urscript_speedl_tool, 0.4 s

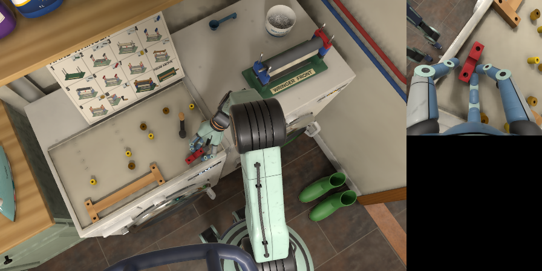R -23 1096 277, -46 82 -35, -62 0 79, 26, tips 0 -40 147, 10 6 146, -10 5 146. Base. Camera 1125, 0 96 29, 100 0 0

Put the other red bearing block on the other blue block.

speedl(in_tool([-0.007, 0.001, 0.005, 0.00, 0.00, 0.00]), a=5)
rq_move(208)
set_thumb([0.000, 0.000, 0.000])
set_index([0.000, 0.000, 0.000])
set_middle([0.000, 0.002, 0.002])
set_base([0.000, 0.000, 0.000])
